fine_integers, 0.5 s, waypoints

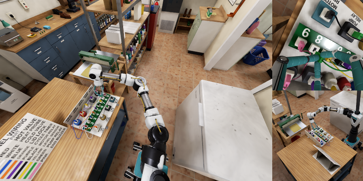R 664 -425 88, 0 28 -96, -1 96 28, 6, tips 0 -3 198, 13 6 199, -10 5 199. Base. Head -71 56. Camera 181 -77 903, 18 -53 -83, -95 -32 0
66387,-42512,8832,160,-31105,-4386,630,0,-276,19766,1289,633,19855,-1015,548,19888,0,0,0,-12465,9748

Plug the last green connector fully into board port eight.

66338,-42277,7177,-30,-30811,-4542,407,0,89,19642,-1101,119,18953,1326,32,18941,-7,1,-1,-12465,9748
